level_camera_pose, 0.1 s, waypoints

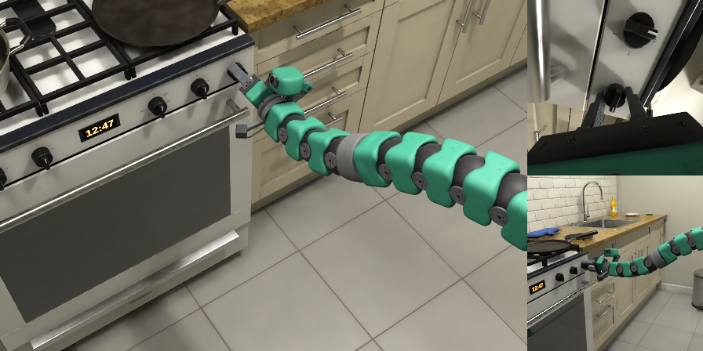R -27 1037 1124, -57 0 82, -41 -87 -29, 37. Camera 1870, 2 78 63, 100 -3 0
R493759531443500582459413471037

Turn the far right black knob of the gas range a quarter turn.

R493759531442500582459414471061
